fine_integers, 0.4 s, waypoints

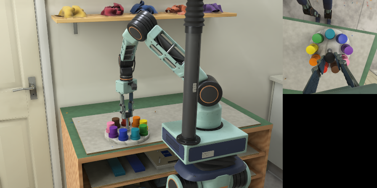R 440 209 988, -1 0 -100, -42 91 1, 36. Base. Camera -1021 667 1607, 89 -33 -32, -35 -94 0
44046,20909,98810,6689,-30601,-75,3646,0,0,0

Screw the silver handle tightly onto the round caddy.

44082,20734,99006,-945,-31365,14,3182,4,11,1
